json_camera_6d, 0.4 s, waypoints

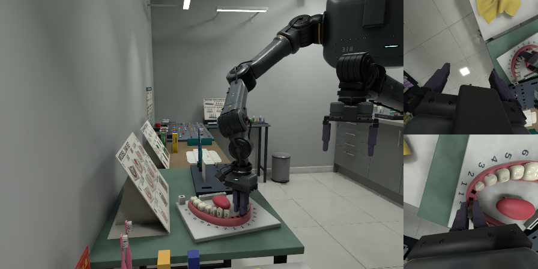R 128 243 881, 2 98 19, -73 -12 67, 15. L 387 37 713, 1 98 18, -86 -9 50, 94. Base. Camera 467, -1 -98 -18
{"right": {"position": [0.128, 0.243, 0.881], "rotation": [-0.683, 0.152, -0.714, -0.730, -0.120, 0.673], "gripper": 0.015}, "left": {"position": [0.387, 0.037, 0.713], "rotation": [-0.508, 0.160, -0.847, -0.862, -0.085, 0.500], "gripper": 0.094}, "base": [0.000, 0.000, 0.000]}

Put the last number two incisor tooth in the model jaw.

{"right": {"position": [0.128, 0.254, 0.884], "rotation": [-0.683, 0.151, -0.715, -0.731, -0.120, 0.672], "gripper": 0.000}, "left": {"position": [0.387, 0.037, 0.713], "rotation": [-0.508, 0.160, -0.847, -0.862, -0.085, 0.500], "gripper": 0.094}, "base": [0.000, 0.000, 0.000]}
